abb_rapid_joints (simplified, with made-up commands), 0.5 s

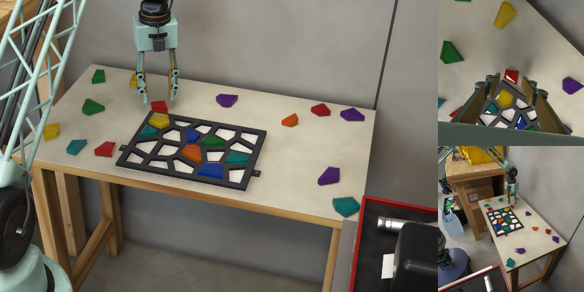R joints -1 51 86 -1 45 152, 912 13 912, -2 -1 -100, 50 -87 0, 66. Torso joints 161. Camera -609 -572 1935, 77 20 -60, 27 -96 2
MoveAbsJ [-1.1,51.2,85.5,-0.9,44.6,151.9], v10, fine, tool0;
g_MoveTo 66.0;
Set_torso [160.9];

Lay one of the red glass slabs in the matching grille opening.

MoveAbsJ [-0.9,51.2,86.3,0.2,42.7,150.8], v10, fine, tool0;
